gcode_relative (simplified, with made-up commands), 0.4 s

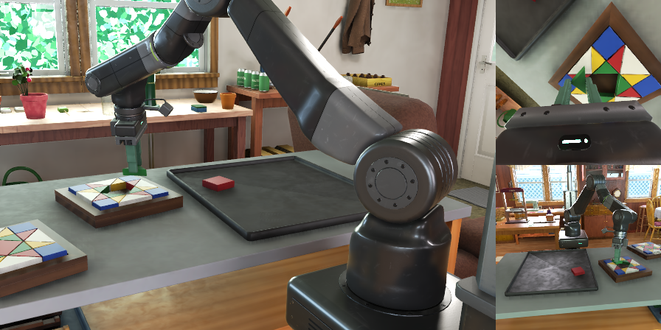R 723 200 947, 15 -10 -98, -84 52 -18, 28. Base. Camera -445 547 1278, 84 -47 -26, -48 -87 2

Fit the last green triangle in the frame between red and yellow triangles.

G91 G1 X1.3 Y31.7 Z-12.2 A-0.6 B-1.4 C-1.1 S22.8
